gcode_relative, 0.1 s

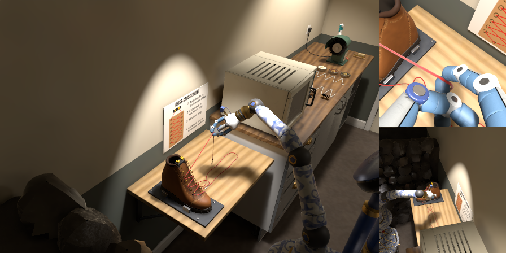R 659 -193 1091, 67 35 -66, 17 -93 -32, 14, tips 0 27 99, 7 4 147, -8 4 147. Base. Camera 121 1125 2038, 38 -75 -54, -87 -48 5

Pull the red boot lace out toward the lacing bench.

G91 G1 X2.9 Y-13.9 Z-2.3 A-1.0 B-1.1 C-1.0 S13.0
